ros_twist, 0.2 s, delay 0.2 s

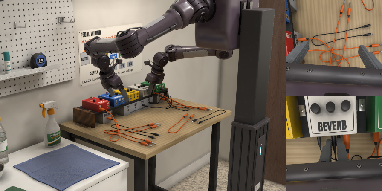R 557 -118 99, 33 0 -95, 0 -100 0, 10. L 444 266 183, -10 -46 -88, -98 21 0, 110. Base. Camera -833 1640 741, 61 -74 -28, -77 -64 1

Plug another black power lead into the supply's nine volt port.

right_twist: {linear: {x: -0.004, y: 0.000, z: 0.023}, angular: {x: 0.00, y: 0.00, z: 0.00}}
right_gripper: {position: 0.025}
left_twist: {linear: {x: 0.000, y: 0.000, z: 0.000}, angular: {x: 0.00, y: 0.00, z: 0.00}}
left_gripper: {position: 0.110}
cmd_vel: {linear: {x: -0.002, y: 0.000}, angular: {z: 0.00}}
